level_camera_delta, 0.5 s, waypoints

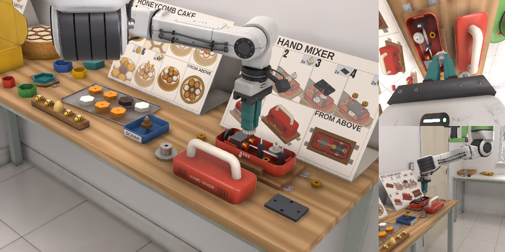R 167 587 1102, 0 100 0, -65 0 -76, 15. Base. Camera 722, 2 48 88, 100 -3 0

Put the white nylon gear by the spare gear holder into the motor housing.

R548542487500500499486 B500500500
